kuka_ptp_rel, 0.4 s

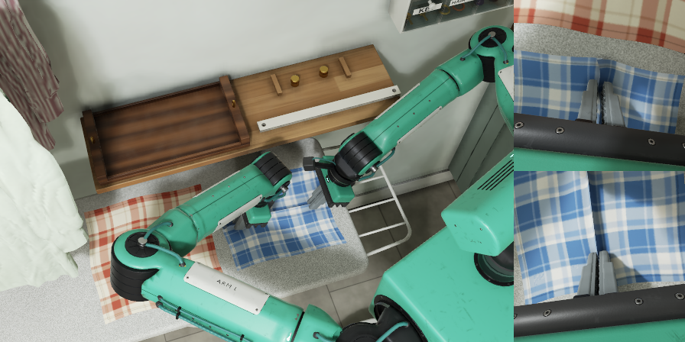R joints 79 31 -103 120 -120 56 27, 460 6 895, 16 40 -90, 93 -36 0, 2. L joints 91 32 -114 111 -108 86 -28, 523 178 896, 12 33 -94, 93 -36 0, 7. Torso joints 674. Base. Camera -41 532 2311, 40 -29 -87, -59 -81 0

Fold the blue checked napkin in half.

R: PTP_REL {A1 -0.06, A2 0.10, A3 0.11, A4 0.08, A5 -0.33, A6 -0.20, A7 0.07}
R: GRIP(0.0)
L: PTP_REL {A1 0.05, A2 0.33, A3 -0.01, A4 0.42, A5 -0.34, A6 -0.19, A7 0.15}
L: GRIP(3.7)
